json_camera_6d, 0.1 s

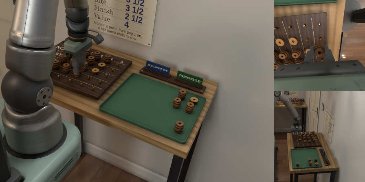R -214 -86 1045, -9 80 59, -40 51 -76, 28. Base. Camera 1526, 9 -80 -59
{"arm": {"position": [-0.214, -0.086, 1.045], "rotation": [0.912, 0.305, -0.275, -0.401, 0.512, -0.760], "gripper": 0.028}, "base": [0.000, 0.000, 0.000]}

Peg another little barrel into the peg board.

{"arm": {"position": [-0.260, -0.098, 1.059], "rotation": [0.911, 0.309, -0.273, -0.401, 0.511, -0.760], "gripper": 0.000}, "base": [0.000, 0.000, 0.000]}
